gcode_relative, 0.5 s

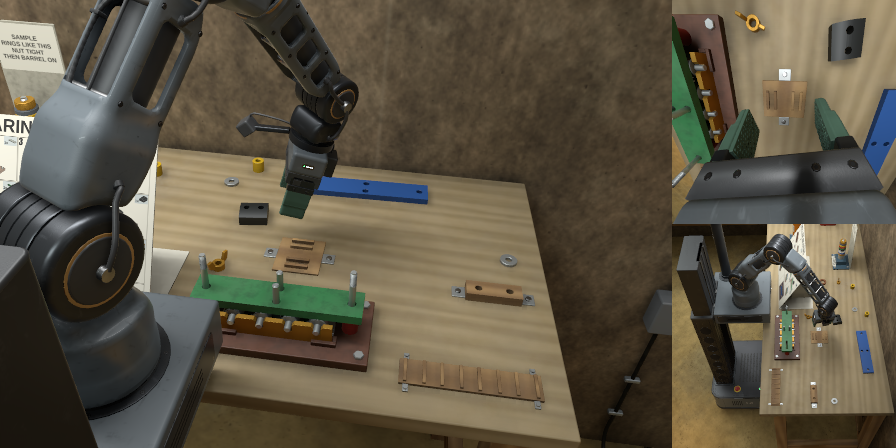R 441 -151 974, -6 27 -96, 98 19 -1, 70. Base. Camera -349 -308 1522, 80 9 -60, 13 -99 3

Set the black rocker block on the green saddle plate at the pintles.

G91 G1 X68.5 Y64.5 Z-43.3 A3.0 B0.6 C-1.8 S69.8
